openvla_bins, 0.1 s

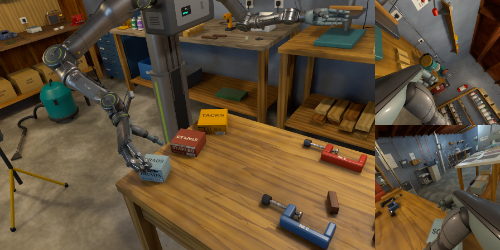R -116 95 912, 83 55 11, -26 55 -79, 105, tips 18 -6 148, 25 117 149, 4 117 150, -15 117 145, -32 113 127. L 767 -565 1378, 37 45 -81, -93 24 -29, 114, tips 18 13 147, 25 -124 148, 5 -124 149, -15 -125 145, -33 -123 122. Camera 655, -13 -83 -54

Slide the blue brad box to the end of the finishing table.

130 116 119 128 128 128 235 128 128 128 128 128 128 128 128 128 128 128 128 128 128 128 128 128 128 128 128 128 255 128 128 128 128 128 128 128 128 128 128 128 128 128 128 128
